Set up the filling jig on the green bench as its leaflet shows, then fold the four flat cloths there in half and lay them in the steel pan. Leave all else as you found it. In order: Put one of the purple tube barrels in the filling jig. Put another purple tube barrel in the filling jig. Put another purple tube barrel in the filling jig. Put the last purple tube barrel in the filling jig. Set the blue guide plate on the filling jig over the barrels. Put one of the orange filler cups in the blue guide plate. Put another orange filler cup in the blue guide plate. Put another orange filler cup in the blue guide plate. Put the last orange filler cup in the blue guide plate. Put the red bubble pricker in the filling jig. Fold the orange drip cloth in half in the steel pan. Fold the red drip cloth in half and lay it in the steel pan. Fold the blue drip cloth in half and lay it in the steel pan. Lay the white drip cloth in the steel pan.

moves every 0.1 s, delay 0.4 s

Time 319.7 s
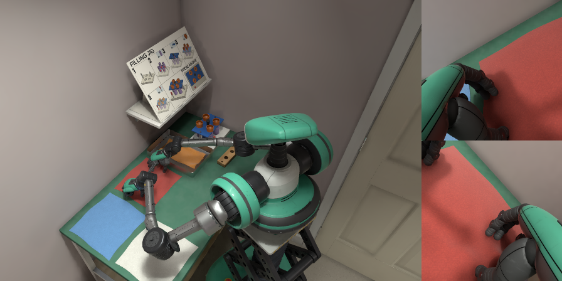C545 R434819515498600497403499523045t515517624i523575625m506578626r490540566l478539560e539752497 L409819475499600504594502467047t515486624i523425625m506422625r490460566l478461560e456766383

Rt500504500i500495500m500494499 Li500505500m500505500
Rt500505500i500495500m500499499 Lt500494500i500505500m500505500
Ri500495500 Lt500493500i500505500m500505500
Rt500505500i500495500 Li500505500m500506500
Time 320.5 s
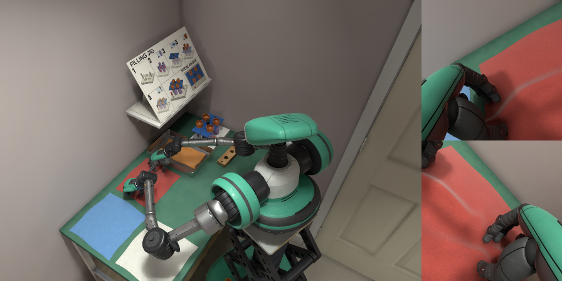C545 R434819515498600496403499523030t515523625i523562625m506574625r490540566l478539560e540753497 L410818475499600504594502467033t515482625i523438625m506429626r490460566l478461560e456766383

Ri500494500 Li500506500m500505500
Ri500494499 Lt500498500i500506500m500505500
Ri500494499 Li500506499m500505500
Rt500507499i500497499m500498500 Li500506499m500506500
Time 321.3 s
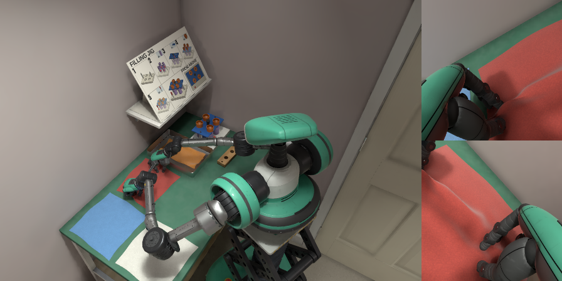C545 R434819515498600496403499523024t515523625i524549625m506574625r490540566l478539560e540752497 L409818475499600504594502467015t515474625i524450625m507439626r490460566l478461560e456766383

Rt503514494m499494498r500500497 Li497512494r500500497l501500497
Rt504511496i495490495m499495499l500500498 Lt503472488i497513493r500500497l501500497
Rt505511496r500500497l500500498 Lt503472488i496513493m499506497
Rt506512495i497489494m500496499l500500498 Lm499507497r500500497l500500498
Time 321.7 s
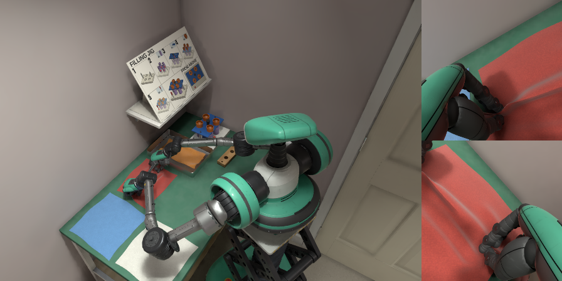C545 R434819515498600496403499523000t514545619i525544623m506562622r490540563l479539557e540753497 L409819476499600504594502467002t515468624i522455624m506447623r490460564l479461558e456766383

Rt506513495m500496499r500500497l500501498 Lr500500497l500500498
Rr499501498l500501498 L500502499
Lr500499498l500499498
Rm500495499r500501499l500501499
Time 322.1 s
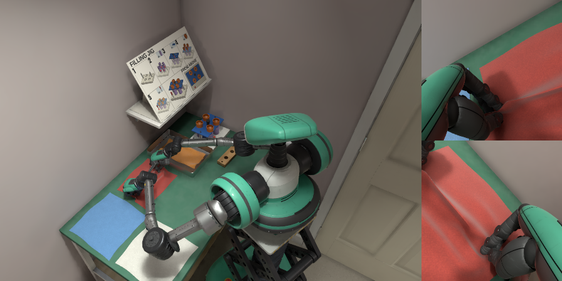C545 R434819515498600496403499523000t511548618i521544623m505557621r491540560l479539554e540753497 L409819476499600504594502467000t515466623i523453625m505450622r490460561l480461555e456766383

Ri497492496r500501499l500501499
Rm500495498 Lr499499499l500499499
Rt506512495r500501499l500501499
Rt506512494m500495498r500501499 Lr499499499l500499499
Lr500499499l500499499
Rr499501499
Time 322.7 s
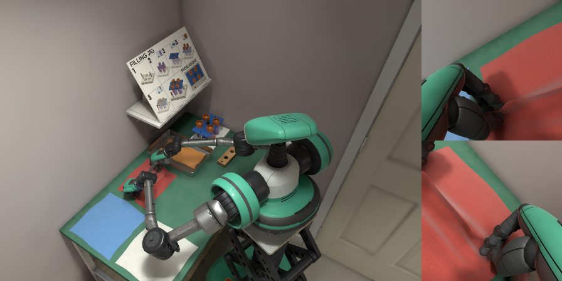C545 R434819515498600496403499523000t512550619i522543623m505557622r490541557l478541551e540753497 L409819475499600504594502467000t516466623i524453624m505450622r490459557l479460552e456766383

Lr500498499
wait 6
R500496500 L500498499
R501492499 L500494499
R502489499 L500488500e497493499
R502485499 L501484500
R502483499 L501483500i494514493
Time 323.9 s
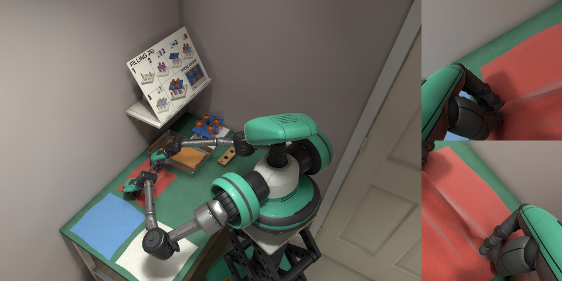C545 R434819515498600496403499523000t512550619i522543623m506557622r490543556l478542551e540753497 L409819475499600504594502467000t516466623i524453624m505450622r490457556l478458550e456766383

R503485499e504491512 L501485499
R502487499e503491510 L501487499
R502490500 L500489500t503472488i494513494m500508496
R501495499 L500494500
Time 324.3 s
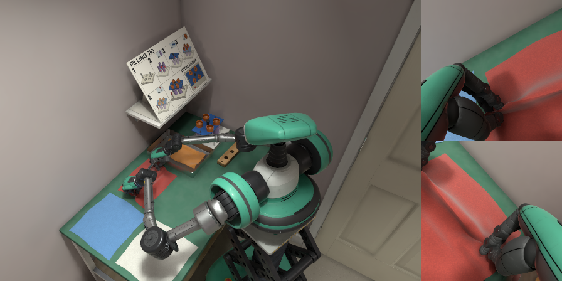C545 R435814515498600497403499523000t512550619i522543623m506557622r490543556l478542551e542751503 L410813475499600504594502467000t516465623i524453624m505450622r490457556l478458550e455764382

hold
Ri496490495 Lm500508496
Li495514493
Rt505512494m500494497
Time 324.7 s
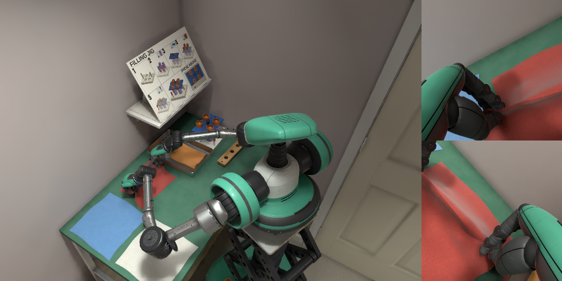C545 R435809514498600497403499523000t512550619i522543623m506557622r490543556l478542551e544748508 L410808475499600504594502467000t515463623i524453625m505451622r490457556l478458550e454762382

Ri496491495
hold
Lt504474489
Rt504504499i500501500m500501500r500500501l500499501 Lt503482495i498506498m499500500r500501501l500500501
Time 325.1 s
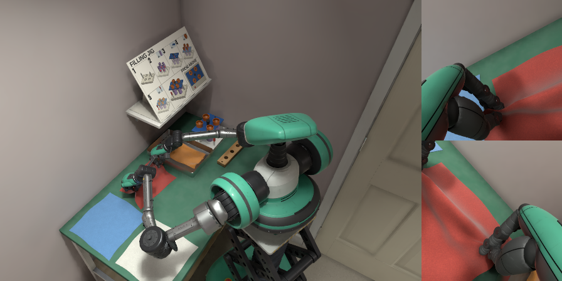C545 R435809514498600496403499523000t513550619i523542623m506557622r490543556l478542551e544748508 L410808475499600504594502467000t515463623i523453625m507451622r490457556l478458550e454762382

Rt502478507i505525506m500516504r501497503 Lt500511503i503479504m500476505r500503503l501503503
Rt498448507i505550505m501538504r500498506l501498505 Lt500538503i504455503m500457505r500504507l501502505
Rt502448507i502550503m501541502r500499509l501498507 Lt501544501i501453501m499454502r500501506l501502507
Rt503463499i498534497r500500507 Li500465497r500500504
Rt503482497i497516496l500499504 Lt500516497i497483496m499486497r500500502
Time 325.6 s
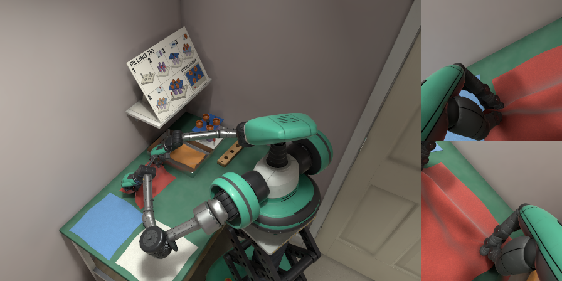C545 R435809514498600496403499523000t512551619i522543623m506557622r490543556l478542551e544748508 L410808475499600504594502467000t515463623i524451625m507450623r490457556l478458551e454762382

Rl500500502 Lr500500502l500500502
Lr500500502
L500500499r500500502
hold
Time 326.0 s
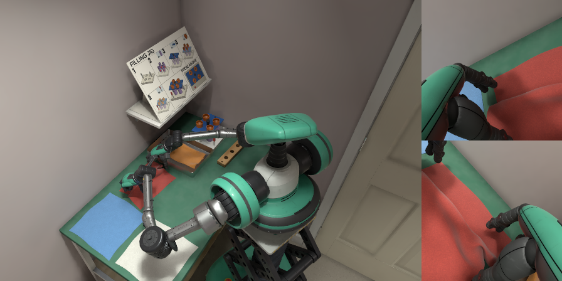C545 R435809514498600496403499523081t514501626i525594628m507599626r490540565l479539558e544748508 L410808475499600504594502467083t515502626i526405627m506403627r490460563l479461558e454762382

R500501499 L501501499r500500501
hold
R501501499
L500500499
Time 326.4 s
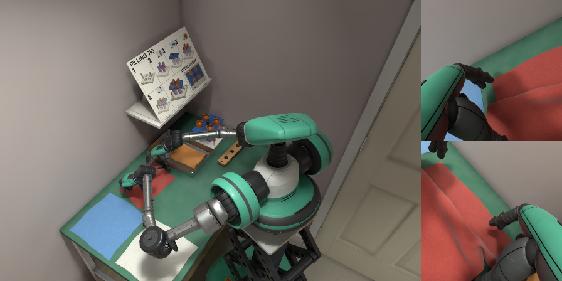C545 R435809514498600496403499523093t515491624i523598627m507602626r490540566l478539560e544748508 L410808475499600504594502467096t515508624i524397625m506398625r490460565l479461559e454762381

hold
R500500499
hold
hold
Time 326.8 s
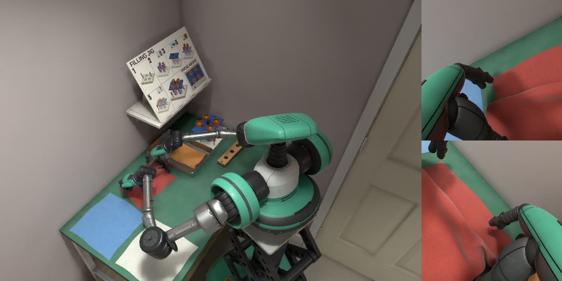C545 R435809514498600496403499523093t515491624i523598627m507602626r490540566l478539560e544748508 L410809475499600504594502467096t515509624i524397625m506398625r490460566l479461560e454762381

hold
R501500499500502501500 L500501499501502501500
R501501498500504502500 L500502498502504502500
R502502496501506504500 L500502497504506502500
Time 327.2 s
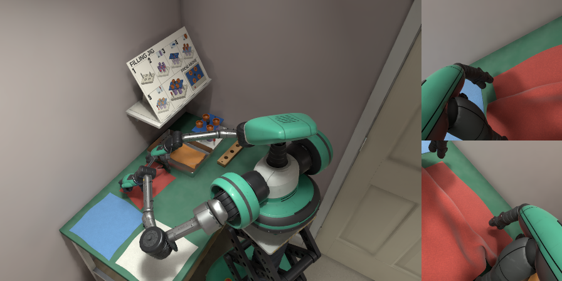C545 R435809514498600496403499523093t515491624i523598627m507602626r490540566l478539560e544748508 L410809474499600504594502467096t515509624i524397625m506398625r490460566l479461560e454762381

R503503494501507506500 L499503496505508503500
R503503493501508507500e511509511 L499503495506509504500
R503503493500509507500e509512507 L499503495506509504500
R502503494500509506500e508513504 L499503495506509504500
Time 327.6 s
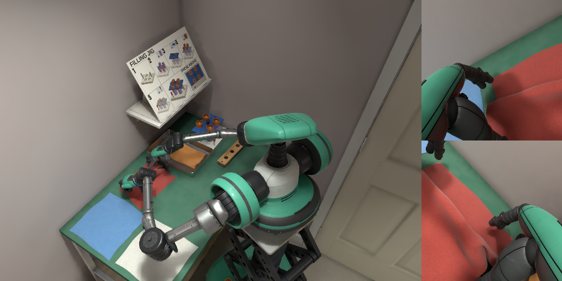C545 R436810513495600497404496527094t515491624i523598627m507602626r490540566l478539560e545749509 L410810474498600506593504463096t515509624i524397625m506398625r490460566l479461560e455761379

R502504494501509506500e506514502 L499504496505509504500
R502507495501508505500e505514500 L499508496505508504500
R502509496501506504500e503510498 L499509497504506503500
R502511497 L500510498502503501500
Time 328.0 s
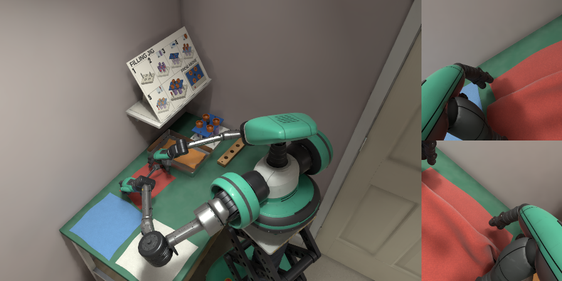C545 R436811510485599499409486539094t515491624i523598627m507602626r490540566l478539560e549752514 L409811472493599515587513452096t515509624i524397625m506398625r490460566l479461560e455755372

R501509498 L501510499
R501506499500500500500 L501506499
R500502500
hold
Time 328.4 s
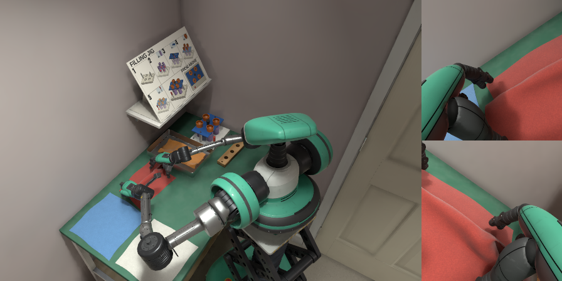C545 R437814508478597502415479548094t515491624i523598627m507602626r490540566l478539560e551757514 L409814471490597521580521444096t515509624i524397625m506398625r490460566l479461560e456750368

hold
R501501500 L502502499
R503501499 L505502498
R507501497 L509501496
R510501495 L513502493t501504499
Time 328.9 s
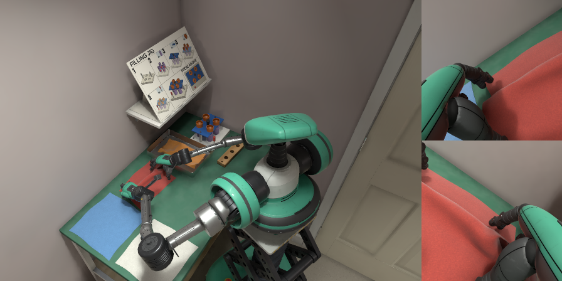C545 R437816508478597502415480548093t515491624i523598627m507602626r490540566l478539560e551758513 L409816471490597522580520444095t515508624i524397625m506398625r490460566l479461560e456751368

R512501494 L515501492
R513501494t499495499 L516501492t501506498
R513501494 L516501492
R512501494t499494499 L516501492t501506498
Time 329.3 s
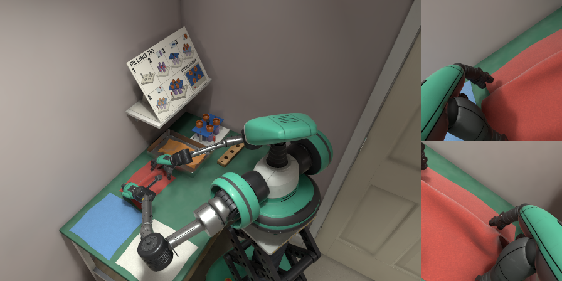C545 R438816508478597502415480548091t515494625i523598627m507602626r490540566l478539560e552759514 L411816470491597522580520444093t514506625i524397625m506398625r490460566l479461560e456749367

R512501494 L516501492t501506498
R512501494t500496499 L516501491
R512501494 L516501491
R511501494e507499506 L515500492t500504499
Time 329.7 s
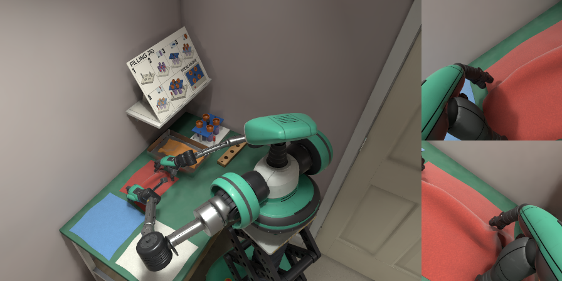C545 R444816505478597502415479548092t515493625i523598627m507602626r490540566l478539560e556760518 L417816467490597522580521444093t515506624i524397625m506398625r490460566l479461560e457743365

R508500496t500504501m500499500 L511500494
R505499498t500514503i500499500m500494500r500500498l501500498 L507501497t500502499
Rt500502501i500504499m500501500r500500501l501500500 L503500499t500499499
Rr500500501 Lt499498501
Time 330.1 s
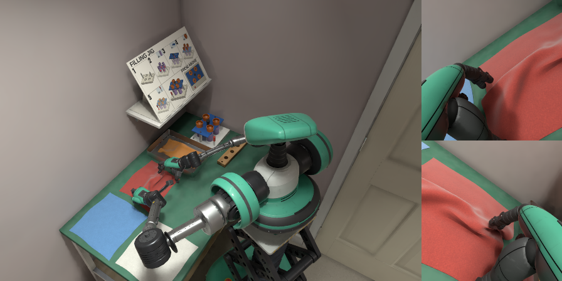C545 R449817503478597502415479548096t515489623i523598627m507602626r490540566l478539560e559761521 L424816464490597522580521443096t516509623i524397625m506398625r490460566l479461560e456735364

Rt500494498l500500501 Lt499497502
Rt500495499
Rt500498499i500502499 Lt500497501i500501500m500501500
R501498500t500507501i500496500m500495500 L500498500t500491500i500507500m500507500
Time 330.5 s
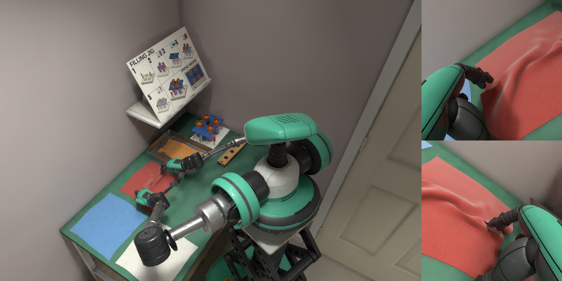C545 R451817502478597502415479548085t515497625i523596627m507598626r490540565l479539559e561761522 L427817462490597522580520443096t516511622i524397625m506398625r490460566l479461560e456732364

R500496500t500514501i500491500m500489500 L500496499t500487500i500513500m500512500
R500494500t500514501m500489500 L501494499t500489500i500512500m500512500
R500492499499500499500t500511500m500489500 L502492498499500499500t500489500i500512500m500512500
R499492499499500497500t500508500i500494499m500489500 L504493496498500498500t500495500i500503500m500502500
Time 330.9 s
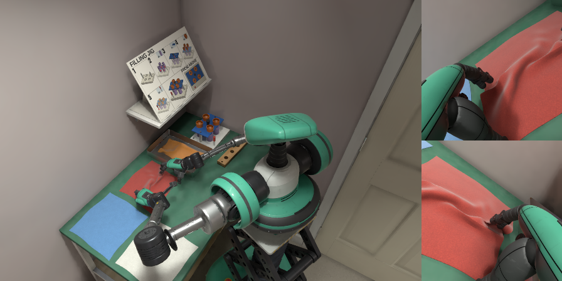C545 R451817502478597502415479548096t515491624i523602626m507602626r490540566l479539560e561761522 L427816462491597522580520443096t515509624i524398625m506398625r490460566l479461560e456732364

R499495498498500496500t500503500i500490500m500495500 L506496493497500497500t500485499i500507500m500506499r500500498l500500498
R498498498498500495500t500503500m500496500 L507499491496500496500t500497500i500503500m500504500r500500501l501500500
R498499498497500494500i500497500 L507500491496500495500t500493500i500506500m500506500r500500499
R498499498497500494500t500501500i500501500m500497500 L507501491496500495500t500503500i500501500m500501501r500500501l500500501
